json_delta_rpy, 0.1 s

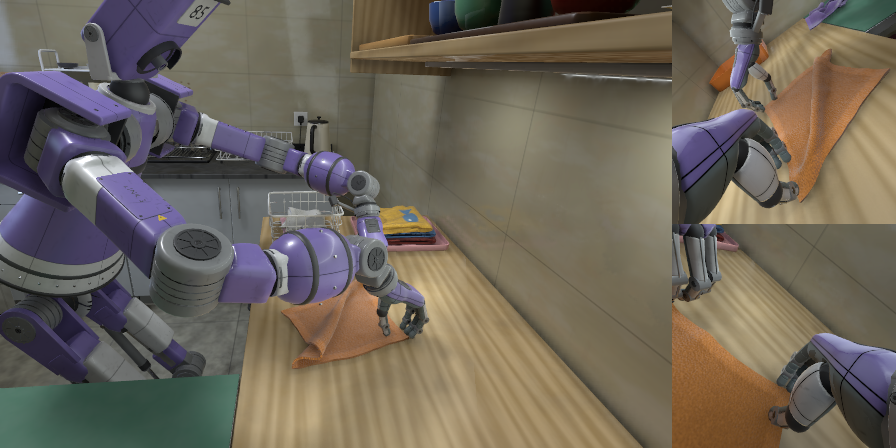R 628 -169 23, -1 2 -100, 94 34 0, 27, tips 15 25 124, 21 67 125, 4 68 125, -13 68 122. L 587 34 40, 0 0 -100, -20 98 0, 26, tips 15 -26 124, 21 -67 125, 4 -67 125, -13 -69 121. Base. Camera 451 -825 528, 6 92 -38, 100 -5 4

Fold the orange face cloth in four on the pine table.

{"right": {"position": {"x": 0.2, "y": -0.2, "z": -2.3}}, "left": {"position": {"x": 0.0, "y": 0.2, "z": -5.9}, "rotation": {"roll": 0.2, "pitch": 0.1, "yaw": -0.3}}}
